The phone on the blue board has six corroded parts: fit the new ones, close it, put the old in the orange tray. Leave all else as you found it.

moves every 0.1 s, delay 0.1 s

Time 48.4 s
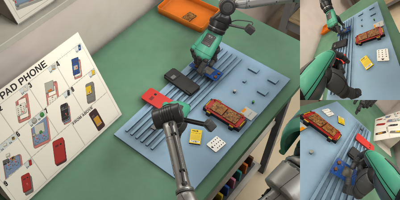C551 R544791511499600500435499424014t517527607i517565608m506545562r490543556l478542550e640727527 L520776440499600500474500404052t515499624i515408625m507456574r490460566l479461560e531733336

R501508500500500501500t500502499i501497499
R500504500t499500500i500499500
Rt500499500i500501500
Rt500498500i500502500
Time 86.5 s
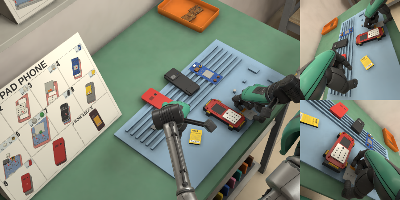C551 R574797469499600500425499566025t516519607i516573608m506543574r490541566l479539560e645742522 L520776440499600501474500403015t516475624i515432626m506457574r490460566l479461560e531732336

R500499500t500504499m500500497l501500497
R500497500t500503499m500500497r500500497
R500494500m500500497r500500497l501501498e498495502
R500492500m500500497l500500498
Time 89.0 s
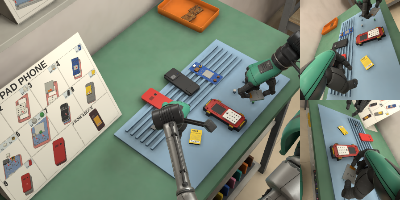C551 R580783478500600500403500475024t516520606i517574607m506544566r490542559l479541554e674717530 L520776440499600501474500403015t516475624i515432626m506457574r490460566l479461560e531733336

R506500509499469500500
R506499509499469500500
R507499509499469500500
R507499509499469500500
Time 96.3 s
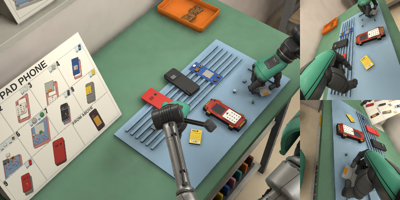C551 R589794492498600500405498468019t517522606i517569607m506544572r490540564l478539558e687715526 L520776440499600501474500403015t516475624i515432626m506457574r490460566l479461560e531733336

R500492500m500500497r500500497l501501498
R500494500i501496499m500500497l500501498
Rm500500497r500501498
Rr500501498l500501498
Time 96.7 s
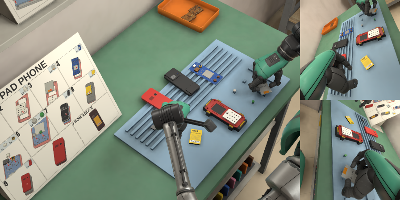C551 R589792492498600500405498468019t517522606i517569608m506544568r490540561l479540555e688715526 L520775440499600501474500403015t516475624i515432626m506457574r490460566l479461560e531733336

hold
hold
R500492500
R498485499
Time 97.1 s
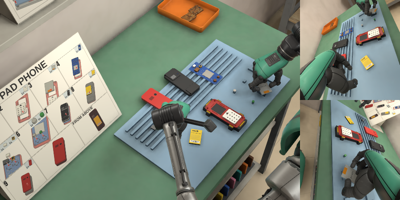C551 R589791492498600500405498468019t517522606i517569608m506544567r490541559l479541553e688714526 L520776440499600501474500403015t516475624i515432626m506457574r490460566l479461560e531733336

R491479495501497500500
R481479490500492500500
R467483483500487500500
R457490478500483500500e444503515
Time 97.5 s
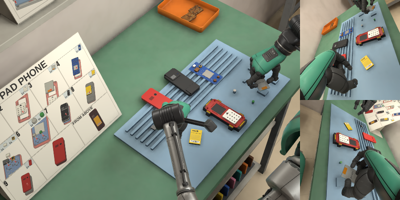C551 R582783489497600500409498459019t517522606i517569608m506544567r490541559l479541553e681714529 L520775440499600501474500403015t516475624i515432626m506457574r490460566l479461560e531732336

R452496475500481500500e434504512
R451499475500481500500
R454502475500482500500
R457502476500483501500
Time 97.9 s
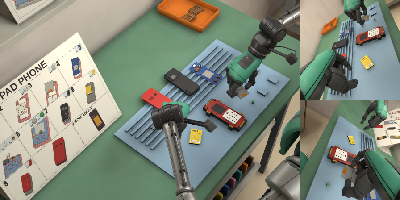C551 R562782478498600500422498437019t517522606i517569608m506544567r490541559l479541553e654716532 L520776440499600500474500403015t516475624i515432626m506457574r490460566l479461560e531733336

R464507480500485501500
R471512485500488501500
R484516492
R494515497500498501500
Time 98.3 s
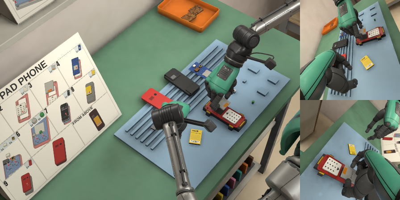C551 R550786472498600500434498425019t517522606i517569608m506544567r490541559l479541553e639721528 L520776440499600500474500403015t516475624i515432626m506457574r490460566l479461560e531732336

R501509500e498501499
hold
hold
R500500500500500500500
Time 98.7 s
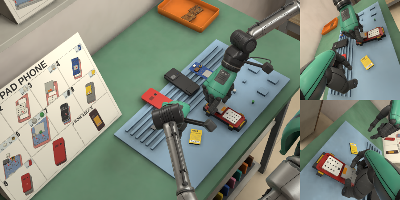C551 R550789471497600500434498425019t517522606i517569608m506544567r490541559l479541553e639721528 L520775440499600501474500403015t516475624i515432626m506457574r490460566l479461560e531732336

hold
R500502500t500504499i500493497m500501499r500501499
R501506500t500506498i501492496m500501498r500501498l500500499
R501508500m500501498l500500498
R500508500t500507498i501491497m500500498r500501498
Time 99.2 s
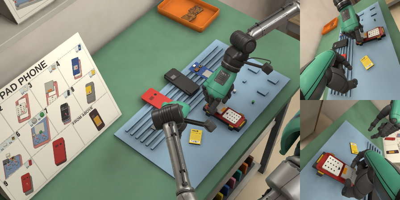C551 R551790472498600499434498425019t517522607i517569608m506545565r490542558l478541553e639722528 L520776440499600501474500403015t516475624i515432626m506457574r490460566l479461560e531732336

R500506500m500500498l500501499
R500506500
R500507500
hold
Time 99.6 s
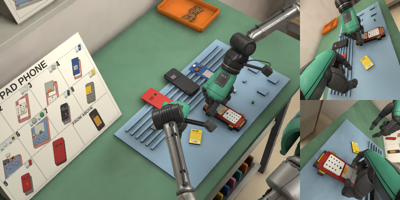C551 R550792471497600500434498425019t517522607i517569608m506545563r490543557l478542551e638723528 L520775440499600501474500403015t516475624i515432626m506457574r490460566l479461560e531732336

R500504500
R500501500
R500500500t500504499i501495499
Rt500500499i500499500
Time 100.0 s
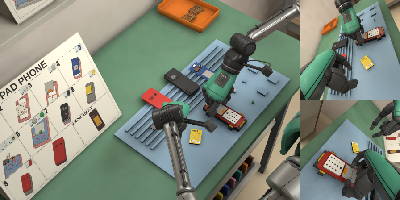C551 R550791471497600500434498425019t517522607i517569608m506545563r490543557l478542551e638723528 L520776440499600501474500403015t516475624i515432626m506457574r490460566l479461560e531733336

Rt500499500i500501500
Rt500498500i500502500
Rt500497500i500503500
Rt499497500i499504500
Ri499504500m500499503r500499502l500499501
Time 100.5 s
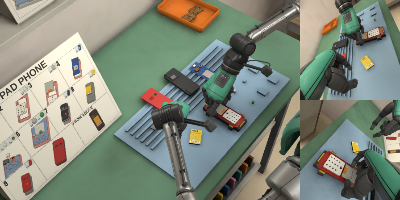C551 R550792471497600500434498425024t517519607i517572608m506545563r490543557l478542551e638723528 L520775440499600501474500403015t516475624i515432626m506457574r490460566l479461560e531732336

Rm500499504r500498503
Ri500503500l500499501
Rr500500502l500500501
Ri500502500l501500502
hold
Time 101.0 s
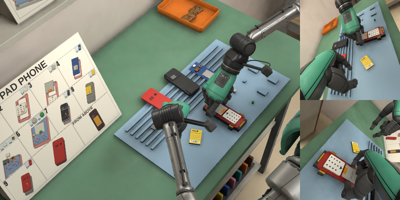C551 R550792471497600499434498425026t516519607i516576608m506544567r490541560l478541554e638723528 L520775440499600501474500403015t516475624i515432626m506457574r490460566l479461560e531732336

Ri499500500m500500503r500500502l501499502
Ri500499500m500500505l500498503
Rm500500505r500500502l500499504
R500498500m500500504r500500502l500499504
R500494500l500500502
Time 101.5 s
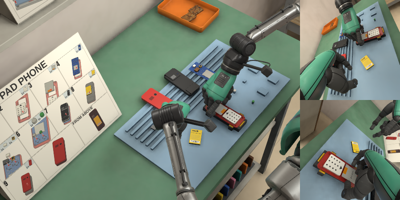C551 R550792471497600500434498425026t516518607i516575608m506543572r490541562l478539557e638723528 L520775440499600501474500403015t516475624i515432626m506457574r490460566l479461560e531732336

R500487501r500500502
R500479502l501500501
R499475507t500503499i500497500m500500501r500499502
R497479523t500502499i500498499
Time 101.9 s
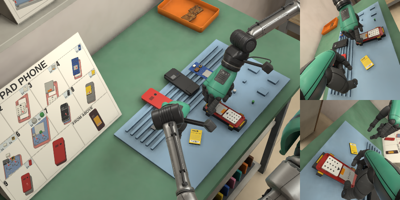C551 R550786472497600500434498425026t516518607i516575608m506543574r490541565l479539559e640720529 L520775440499600501474500403015t516475624i515432626m506457574r490460566l479461560e531732336

R494486540500499499500t500504499i500496499m500500498r500500499l500500499
R492492553t500501500i500500501m500501500r500500501l499500500e509496503
R491497556i500498500m500500499r499500500l500500499e504498501
R491500557i500500501m500500501r500500501l500500501
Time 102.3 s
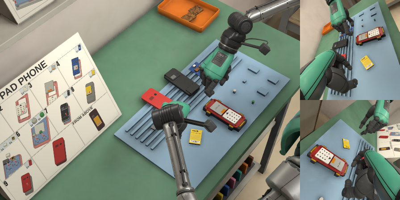C551 R548781488498600500435498424021t516522606i517572608m506544573r491540565l478539559e643718530 L520776440499600501474500403015t516475624i515432626m506457574r490460566l479461560e531732336

R492504555500499500500t500501500i500498499l501500500
R494511545t501501500i500500501m500500501
R495518533i500501500
R497519518i500501500
